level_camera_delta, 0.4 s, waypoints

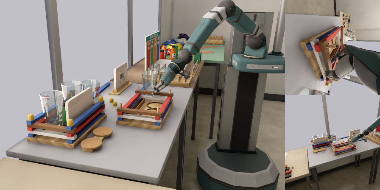R 66 437 1349, -65 73 19, -26 1 -96, 18, tips 15 24 124, 16 71 126, 6 44 71. Base. Camera 1312, 0 32 95, 100 -1 0

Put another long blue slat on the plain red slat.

R488404527486520488499t500500500i500499500m500500503 B500500500
